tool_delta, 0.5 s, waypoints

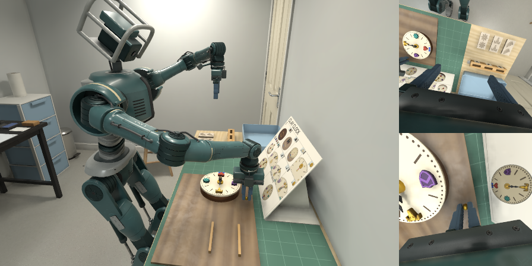R 179 578 728, 1 100 1, 99 -1 -14, 11. L 83 262 1128, -1 100 0, 13 0 99, 110. Base. Camera 1420, 0 39 92, 100 1 0

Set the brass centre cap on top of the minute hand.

R544439431500500500489 L500500500500499500500 B500500500
